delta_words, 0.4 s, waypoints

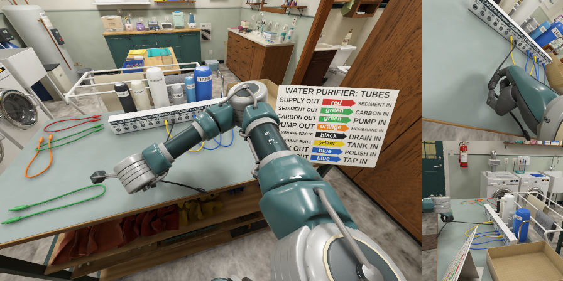R -200 490 310, -1 100 1, -12 -1 99, 0, tips 19 39 107, 21 56 110, 7 45 63, -10 43 56, -22 42 51. Base. Head -36 43. Camera 1374, 0 68 73, 100 0 0

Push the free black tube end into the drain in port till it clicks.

R left 18 down 18 near 47 cw 8 open 1t500508495i500488492m500500500r500500500l500500500 B500500501 E500500
